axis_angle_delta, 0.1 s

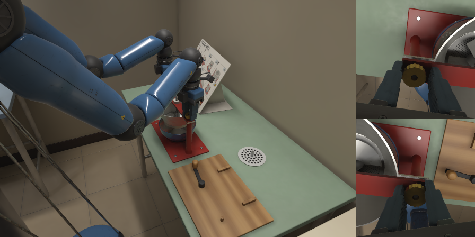R 568 -28 202, 0 1 -100, 10 -99 -1, 29. L 619 214 201, 0 1 -100, -26 -97 -1, 39. Base. Camera 108 -618 721, 46 67 -58, 82 -58 -2

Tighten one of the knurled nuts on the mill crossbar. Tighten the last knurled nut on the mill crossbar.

right position: 0.0 -0.1 0.0; rotation: 0.02 0.04 1.00 1.2; gripper: 0.0
left position: 0.0 0.0 0.0; rotation: -0.10 -0.14 0.99 1.1; gripper: 0.0
base: 0.0 0.0 0.0
